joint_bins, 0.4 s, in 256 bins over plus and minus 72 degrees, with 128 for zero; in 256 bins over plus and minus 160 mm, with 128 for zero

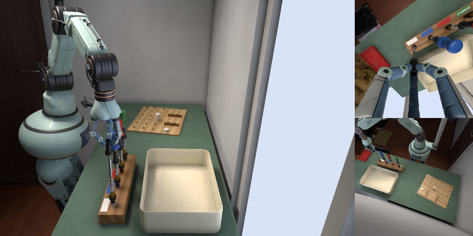R joints 56 33 77 3 67 -88, 324 -479 322, -1 -1 -100, 86 50 -1, 12, tips 0 -13 146, 11 6 146, -14 8 146. Torso joints 319. Base. Camera 525 -1290 776, 3 91 -41, 100 -2 3

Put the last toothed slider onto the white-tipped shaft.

128 132 133 128 119 128 0 128 128 128 128 128 128 128 128 128 128 128 128 128
